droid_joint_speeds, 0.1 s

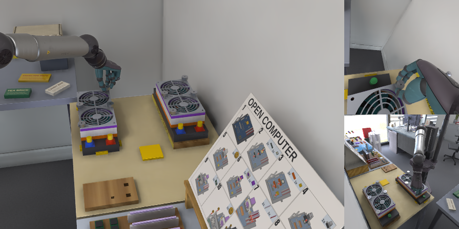R joints -18 32 14 77 -2 37 -8, 594 322 98, -2 0 -100, 79 62 -2, 16, tips 15 32 124, 24 62 125, 6 64 125, -10 41 59, -21 40 53. Torso joints 501. Base. Camera 245 -1001 848, 36 76 -54, 91 -41 2

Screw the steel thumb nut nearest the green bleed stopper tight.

[-1.13, 0.14, -1.18, -0.15, -0.69, 0.50, 2.37, 0.98, 0.000, 0.000, 0.000, 0.000, 0.000, 0.000, 0.000, 0.000, 0.000, 0.001, 0.006, -0.014, -0.004, 0.011, -0.018, 0.000, 0.000, 0.000, 0.00]
